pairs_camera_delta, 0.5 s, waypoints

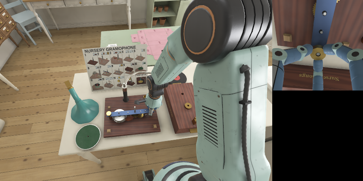R 91 109 747, 1 58 81, 26 -78 56, 21, tips 0 -18 145, 16 10 145, -16 10 145. Base. Head -8 54. Camera 759, 0 -59 -81

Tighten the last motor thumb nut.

position x=-1 y=+0 z=+0 rotation rx=+0.7 ry=+39.2 rz=+54.7 grip=-15 thumb thumb_x=+0 thumb_y=+13 thumb_z=-7 index index_x=-18 index_y=-13 index_z=-11 middle middle_x=+18 middle_y=-11 middle_z=-11 | base forward=+0 left=+0 turn_left=+0.0 | head pan=-0.2 tilt=+0.0
